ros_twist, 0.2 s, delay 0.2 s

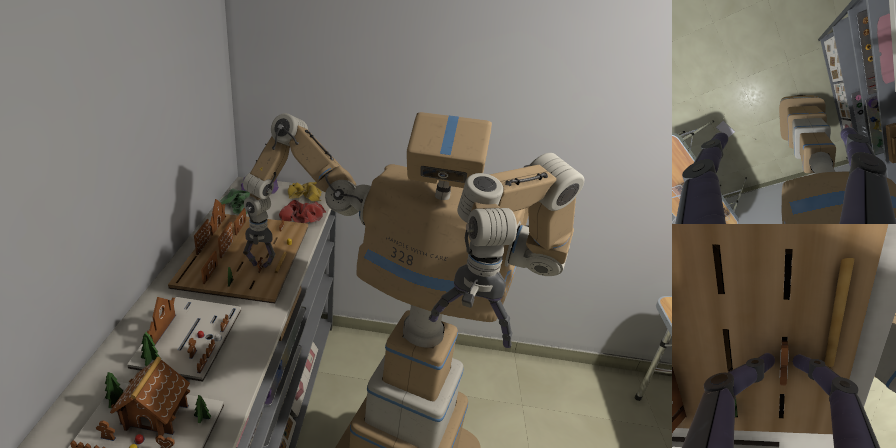R 21 -603 44, 1 -1 -100, -31 95 -1, 20, tips 0 -19 146, 0 18 147. L 398 187 400, 0 0 -100, 0 -100 0, 126, tips 0 75 146, 0 -74 147. Base. Camera 1212 296 1094, -76 -39 -51, -47 88 3

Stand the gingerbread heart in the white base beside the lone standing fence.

right_twist: {linear: {x: 0.000, y: 0.000, z: 0.000}, angular: {x: 0.00, y: 0.00, z: 0.00}}
right_gripper: {position: 0.014}
right_thumb: {thumb_x: 0.000, thumb_y: 0.025, thumb_z: 0.000}
right_index: {index_x: 0.000, index_y: -0.035, index_z: 0.000}
left_twist: {linear: {x: 0.000, y: 0.002, z: 0.000}, angular: {x: 0.00, y: 0.00, z: 0.00}}
left_gripper: {position: 0.126}
left_thumb: {thumb_x: 0.000, thumb_y: 0.000, thumb_z: 0.000}
left_index: {index_x: 0.000, index_y: 0.000, index_z: 0.000}
cmd_vel: {linear: {x: 0.000, y: 0.000}, angular: {z: 0.00}}
